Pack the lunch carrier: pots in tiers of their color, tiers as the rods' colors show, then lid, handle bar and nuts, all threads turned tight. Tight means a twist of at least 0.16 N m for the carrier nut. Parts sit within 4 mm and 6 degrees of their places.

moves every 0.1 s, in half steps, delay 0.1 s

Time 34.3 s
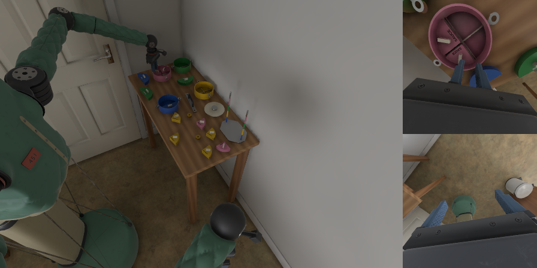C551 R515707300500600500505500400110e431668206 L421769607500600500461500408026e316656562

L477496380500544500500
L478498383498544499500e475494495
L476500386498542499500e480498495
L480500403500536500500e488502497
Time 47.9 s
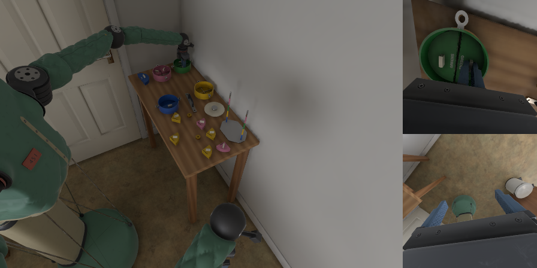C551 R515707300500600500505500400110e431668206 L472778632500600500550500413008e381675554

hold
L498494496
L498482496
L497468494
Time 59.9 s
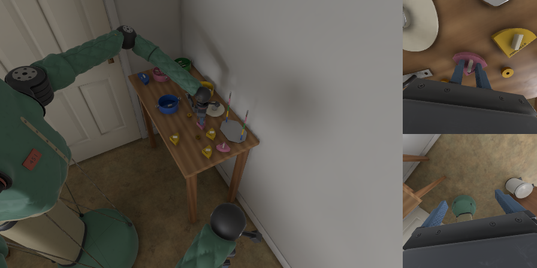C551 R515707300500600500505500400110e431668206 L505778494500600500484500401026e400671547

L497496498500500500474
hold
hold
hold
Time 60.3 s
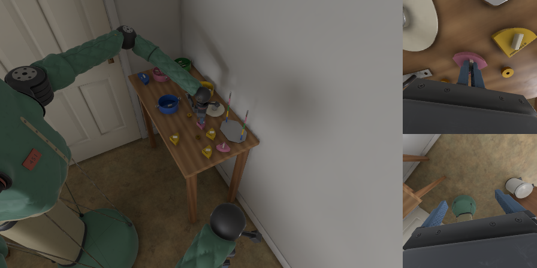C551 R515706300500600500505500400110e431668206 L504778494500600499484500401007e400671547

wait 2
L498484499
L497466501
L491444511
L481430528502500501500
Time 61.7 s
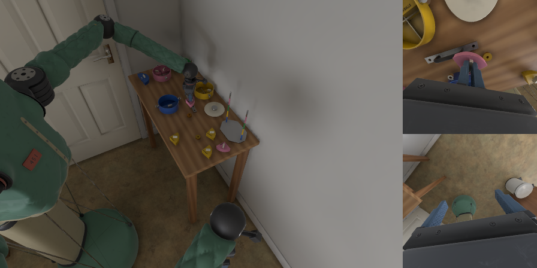C551 R515706300500600500505500400110e431668206 L485763530500600500480500402007e369663559

L442496600
L441496602501504498500
L441496602e459492506
L443496603500504500500
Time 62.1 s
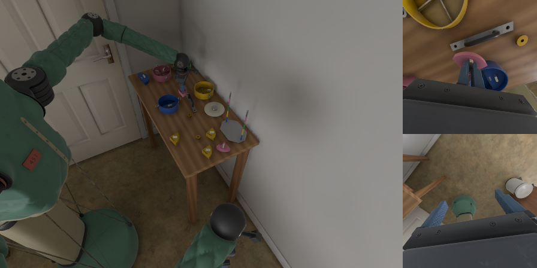C551 R515706300500600500505500400110e431668206 L473763553500600500477500403007e354662562

L443494603502504501500
L441496602502504501500
L444494601
L440496604500504500500
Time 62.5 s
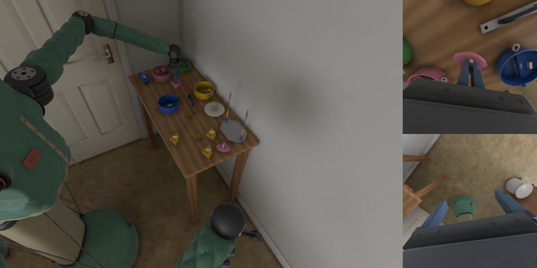C551 R515707300500600500505500400110e431668206 L461763576500600500474500403007e343661564

L443496599
L443494599503504499500
L451496585
L460498569
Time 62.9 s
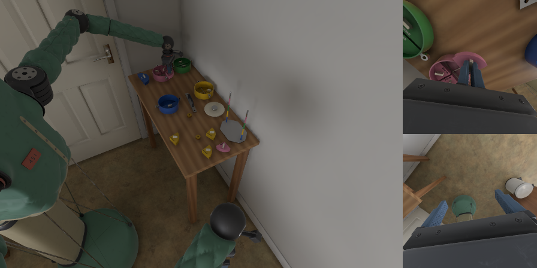C551 R515706300500600500505500400110e431668206 L448763599500600500472500404007e335660564

L471500546500500500500
L482500527
L492498509
hold
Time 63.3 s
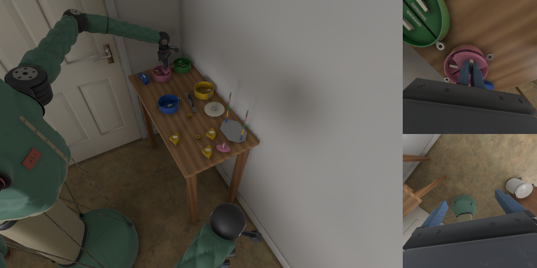C551 R515707300500600500505500400110e431668206 L442764610500600500471500404007e334659564

hold
L498502496500502500500
L498512496
L498524496
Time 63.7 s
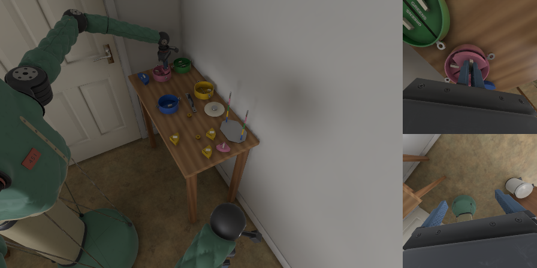C551 R515707300500600500505500400110e431668206 L442765610500600500470500405007e334659564

L497532498
L498538499
L499538497
L499528497
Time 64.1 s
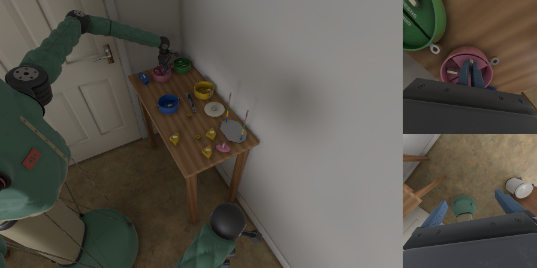C551 R515707300500600500505500400110e431668206 L442774610500600500470500405007e337661564

L497516498500500500500
L498504496
L498498496
hold
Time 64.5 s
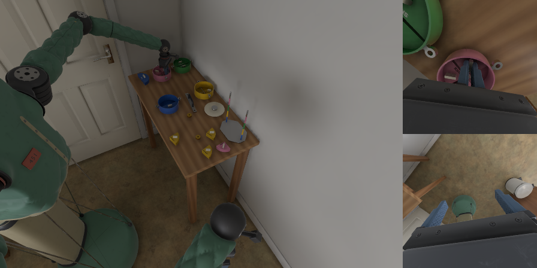C551 R515706300500600500505500400110e431668206 L442777610500600500470500405007e339662564

hold
L498496499500500500519
hold
hold
hold
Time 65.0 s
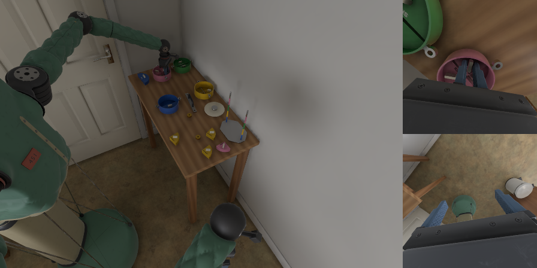C551 R515707300500600500505500400110e431668206 L442777610500600500470500405026e340662564

L498492496
L498482496
L495468497
L480458495500508500500
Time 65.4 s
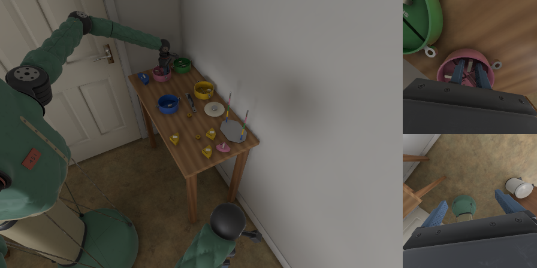C551 R515707300500600500505500400110e431668206 L442776610500600500470500405026e339662564

L457456491500518500500
Re509504512 L424468484500534500500e434492499
L397486478500550500500
L377494473500564500500
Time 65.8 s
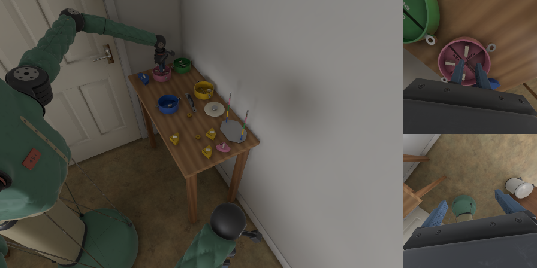C551 R515706300500600500505500400110e431668206 L434769609500600500459500409026e328658564

L380498477500560500500
L402502478500550500500
L419506481500540500500
L447508488499526502500
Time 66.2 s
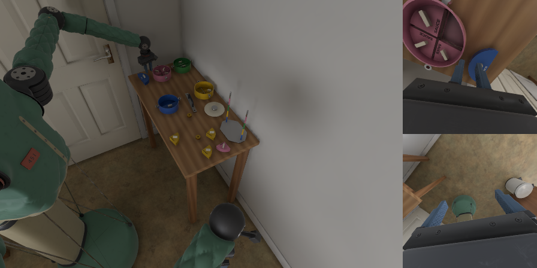C551 R515706300500600500505500400110e431668206 L409769604500600501424501435026e305655560

L473510494499510502500
L489506496
L495500497500500500500
L497494498
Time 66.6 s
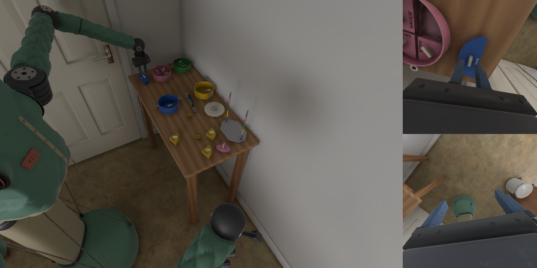C551 R515707300500600500505500400110e432668206 L402772603500600500417500445026e300654559

hold
hold
hold
L501496498
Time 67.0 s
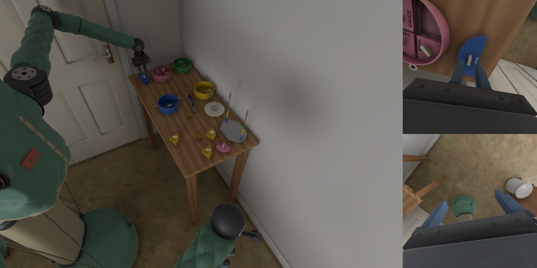C551 R515706300500600500505500400110e432668206 L401771603500600500417500445026e300654559

hold
hold
hold
hold
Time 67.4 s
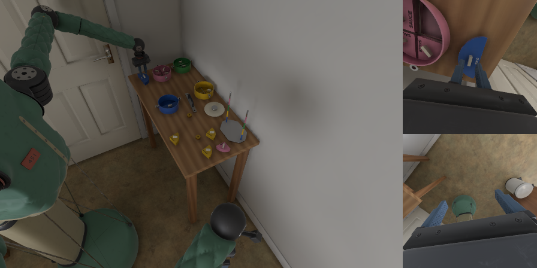C551 R515707300500600500505500400110e432668206 L402771603500600500417500445026e300654559

L499504497
L499512497
L498520499e518512506
L497526501
L498522499
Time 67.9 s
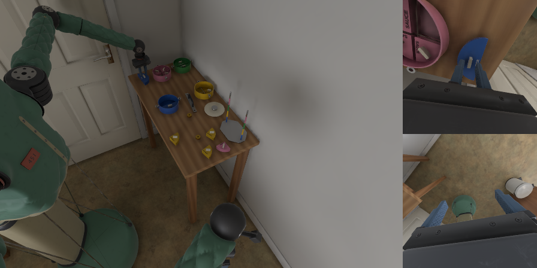C551 R515707300500600500505500400110e432668206 L402775603500600500417500445026e302655559

L498514496
hold
hold
L497496498501500498474
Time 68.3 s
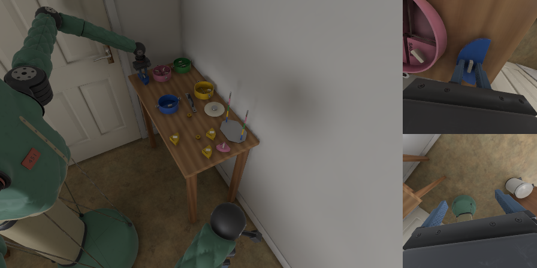C551 R515707300500600500505500400110e432668206 L402779603500600500417500445026e303655560

hold
hold
hold
hold
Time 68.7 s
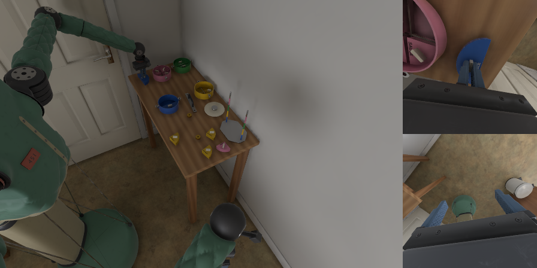C551 R515706300500600500505500400110e432668206 L402779603500600500417500445008e303655560

hold
L499484497
L500468496498500499500
L504446489497494501500
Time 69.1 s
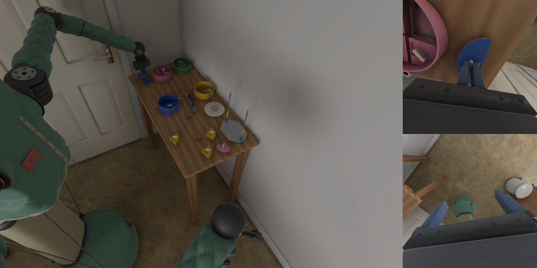C551 R515707300500600500505500400110e432668206 L402777603500600500417500445008e303655560

L510432478499486502500
L526440459500472500500
L542454439500456500500
L553472424500448500500e526510508
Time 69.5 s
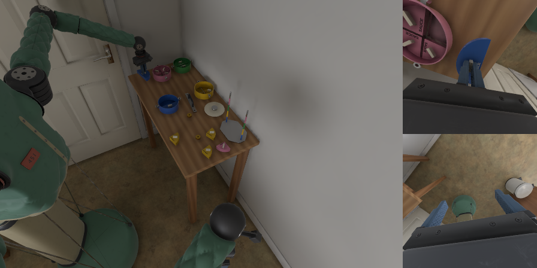C551 R515706300500600500505500400110e431668206 L407765596500600499427500432008e299653559

L559488418500444500500
L561494415500442500500
L557496417500442500500
L556496415500442500500
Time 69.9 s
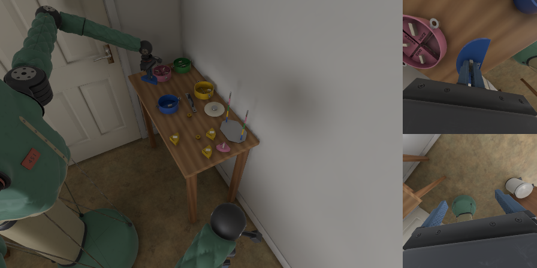C551 R515707300500600500505500400110e432668206 L420763579500600500462500408008e304654560

L556494415500442500500
L559494414500442500500
L558496416498442499500
L557496417498444499500
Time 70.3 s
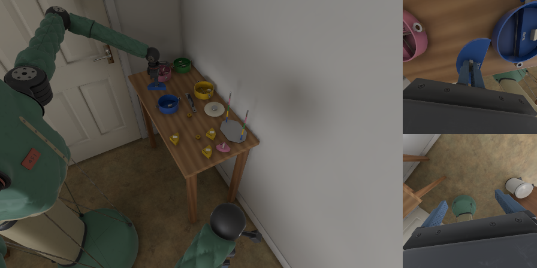C551 R515706300500600500505500400110e432668206 L433763560500600500505500400008e315656562

L556496419500444500500
L547496430500454500500
L539498441500466500500
L525500461500482500500
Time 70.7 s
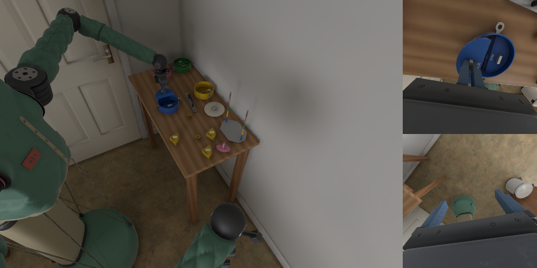C551 R515707300500600500505500400110e432668206 L444763544500600500541500409008e327658564

L514502476498494499500
L504500489
hold
hold
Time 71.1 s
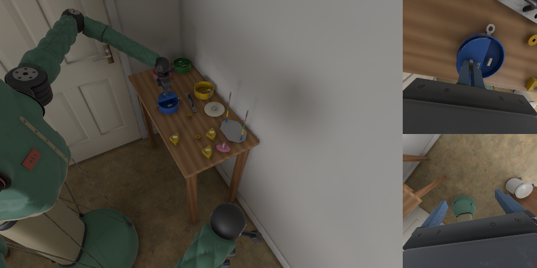C551 R515706300500600500505500400110e431668206 L447764540500600499546499411008e332659564

hold
L499502497503498499500
L499508497
L498516496503500499500
L497522498
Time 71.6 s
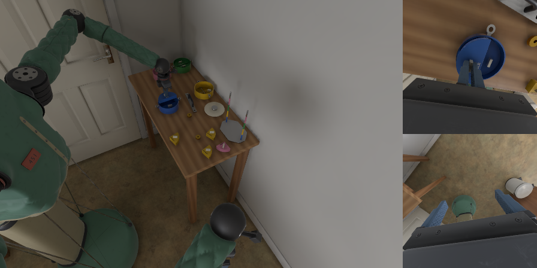C551 R515707300500600500505500400110e431668206 L448766540500600500547500412008e333659564

L498528499
L498530499
L498530499
L498528499
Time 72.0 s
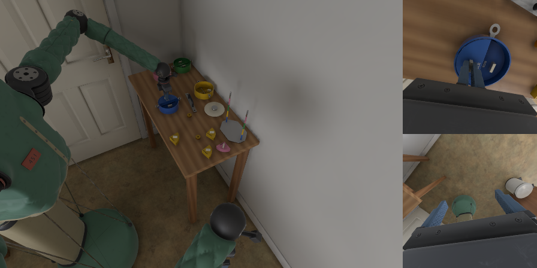C551 R515707300500600500505500400110e431668206 L447773540500600501547500412008e336660564

L497520498
L498510496
L498502499
L498498499
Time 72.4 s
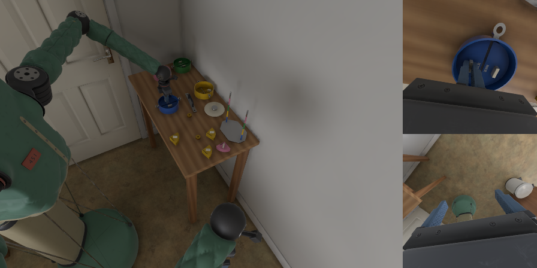C551 R515707300500600500505500400110e431668206 L447778540500600500546500411008e338661564

hold
hold
L498498499501500498519
hold
hold
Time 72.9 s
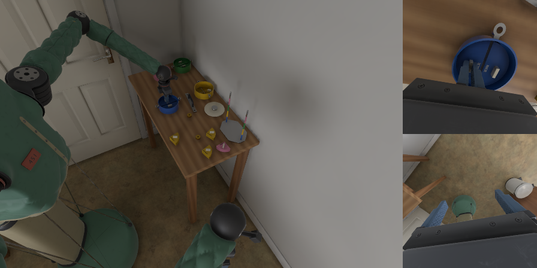C551 R515707300500600500505500400110e432668206 L447778540500600500546500411011e338661564

hold
L497488498
L498476496
L500464488
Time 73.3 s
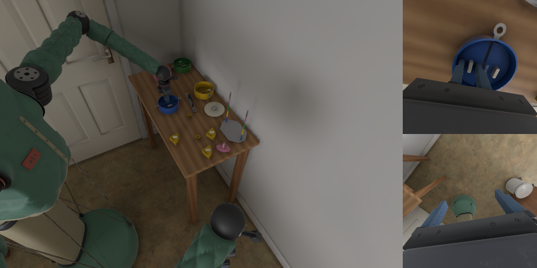C551 R515707300500600500505500400110e431668206 L447777540501600501546500411027e338661564

L504454472499502502500
L513460445499510502500
L520478414500518500500
L524492394500524500500
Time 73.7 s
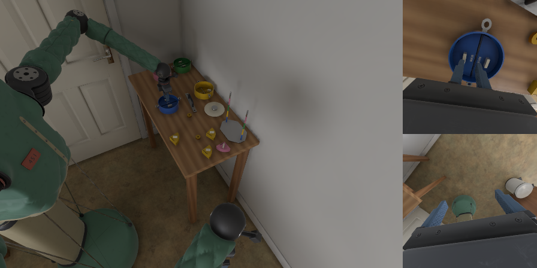C551 R515706300500600500505500400110e431668206 L449769534500600500544500410027e337661564

L527496386500526500500e581514496
L528496384500528500500e588514491
L527494382500528500500e592514489
L523498384500526500500e594516485
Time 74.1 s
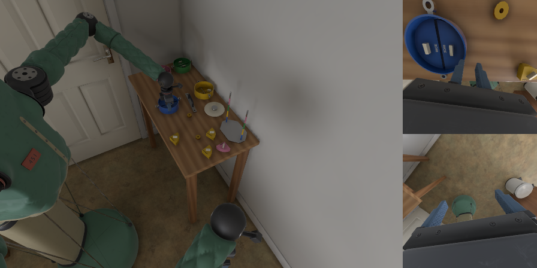C551 R515707300500600500505500400110e432668206 L455769510500600500526500403027e351663563

L524496387500526500500e596516482
L527496386500528500500e605518475
L525498389500526500500
L524500398500522500500
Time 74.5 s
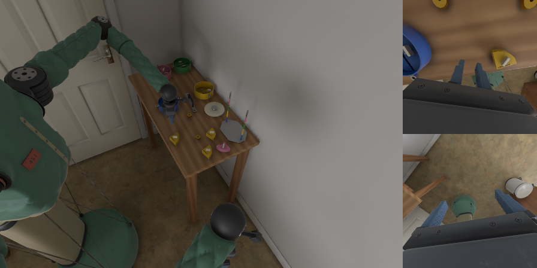C551 R515706300500600500505500400110e432668206 L461769485500600501505501400027e370666559

L519502416500518500500
L512506435498514499500
L504510461
L501508482
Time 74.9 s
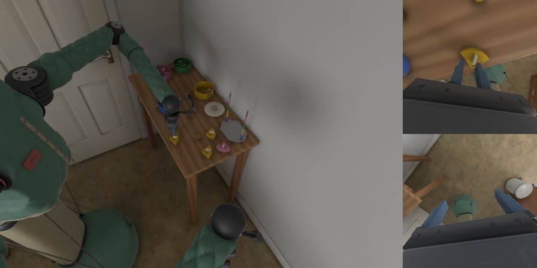C551 R515707300500600500505500400110e432668206 L465770466500600501491501400027e385670554

L499502495500500500500
hold
hold
hold
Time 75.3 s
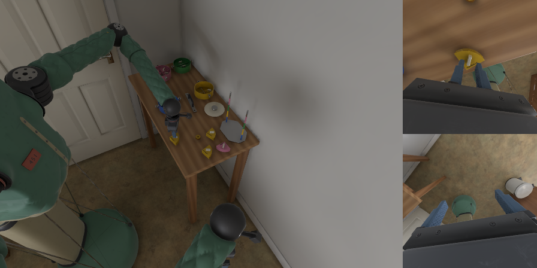C551 R515706300500600500505500400110e431668206 L466771464500600500490500401027e387671553

hold
hold
L497498501
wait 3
L497504501e515498495
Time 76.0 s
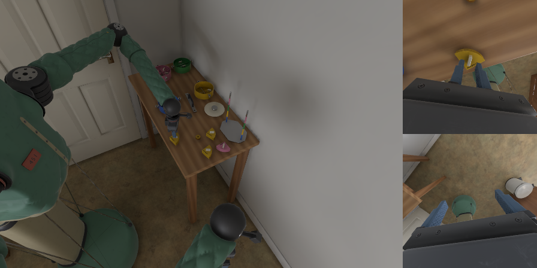C551 R515707300500600500505500400110e431668206 L466771464500600500490500400027e387671553

L497512501
L500520500
L500526500
L498522499
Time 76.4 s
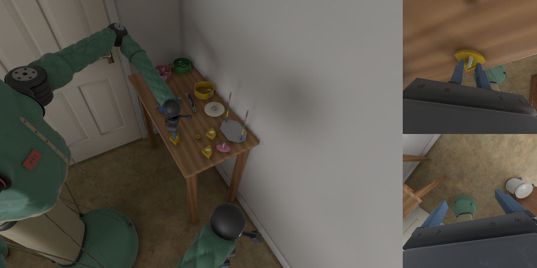C551 R515707300500600500505500400110e431668206 L466775465500600500490500400027e388671552

L497514498
hold
L498498499
L498498499498500499474
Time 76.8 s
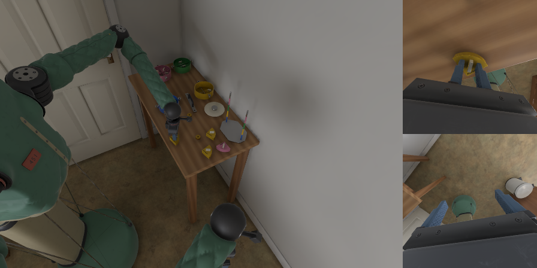C551 R515707300500600500505500400110e431668206 L466778465500600500490500400027e389673552

hold
L498496499500500500500
L498496499
hold
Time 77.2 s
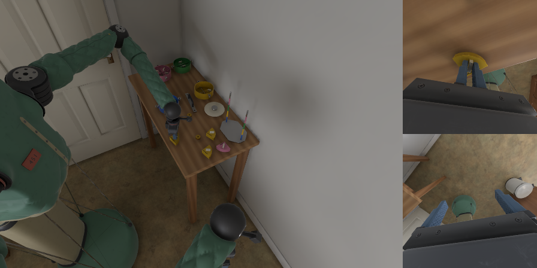C551 R515707300500600500505500400110e431668206 L466778465500600500490500400008e389673552

hold
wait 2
L498482499
L499466502
L502446513500506500500
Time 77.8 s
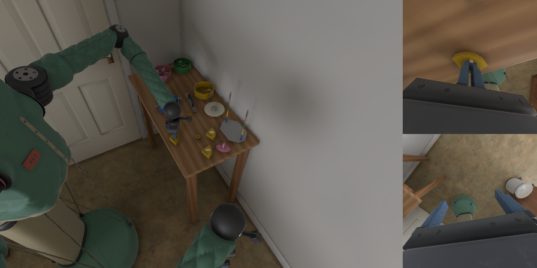C551 R515707300500600500505500400110e431668206 L466777465500600500490500400007e388672552

L509432528500514500500
L523438560500532500500e481474510
L534460585500550500500e481474510
L540478599500558500500
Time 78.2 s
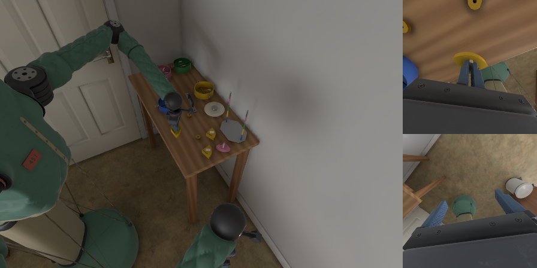C551 R515707300500600500505500400110e431668206 L469765472500600500477500403007e382667555

L542490603503560499500
L542496603503560499500
L542498603501560498500
L543496606500562500500e505496499
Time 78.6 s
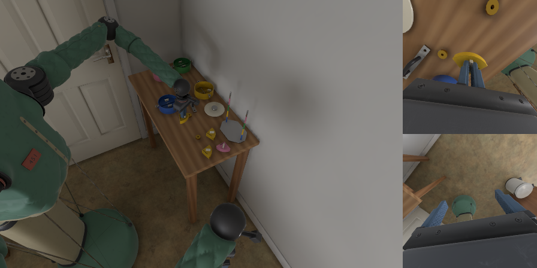C551 R515707300500600500505500400110e431668206 L478763494500600500437500422007e377664557

L541496605501562498500e514494496
L542494603501562498500
L542494603503562499500
L544494604503562499500
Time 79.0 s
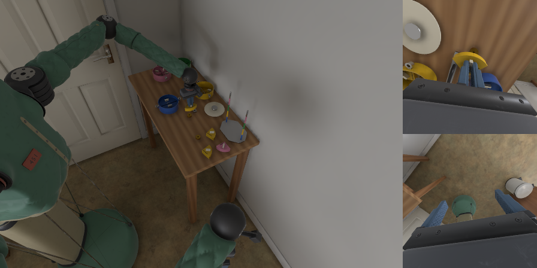C551 R515707300500600500505500400110e431668206 L488763518500600499409500459007e375663558

L542498603501560498500
L542496603501560498500e540504486
L541494600501560498500e551502483
L535494583503548499500
